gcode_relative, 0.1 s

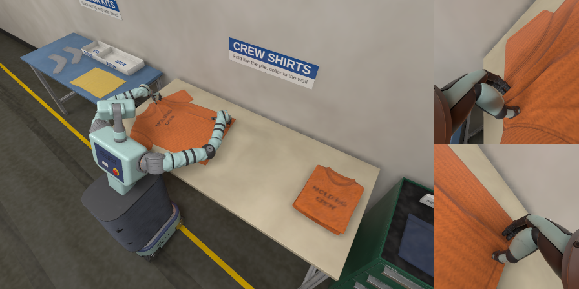R 746 -273 14, 0 0 -100, 99 15 0, 36, tips 13 12 105, 18 61 105, 3 61 105. L 656 333 13, 0 0 -100, -99 -14 0, 36, tips 13 -14 104, 18 -63 105, 4 -62 105. Base. Camera -301 -977 1317, 50 39 -77, 58 -82 -3

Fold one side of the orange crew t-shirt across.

T1 G91 G1 X0.0 Y0.0 Z0.0 A0.0 B0.0 C0.0 S26.5
T1 M100 (index) 0.0 -1.9 0.0
T1 M100 (middle) 0.0 -1.4 0.0
T2 G91 G1 X0.0 Y0.0 Z0.0 A0.0 B0.0 C0.0 S28.3
T2 M100 (index) 0.0 1.7 0.0
T2 M100 (middle) 0.0 1.1 0.0
